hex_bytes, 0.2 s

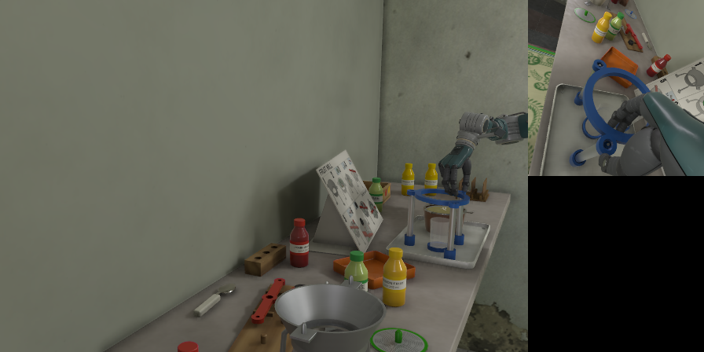R 595 368 1559, 7 100 -6, -84 2 -55, 36, tips 16 20 124, 24 71 126, 7 71 125, -10 43 56, -22 42 51. Base. Camera 540, 0 20 98, 100 1 0

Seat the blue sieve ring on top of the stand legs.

8107FD75C80280E80A9AE7FE7E380380381880280181D802800800800800800800800800800
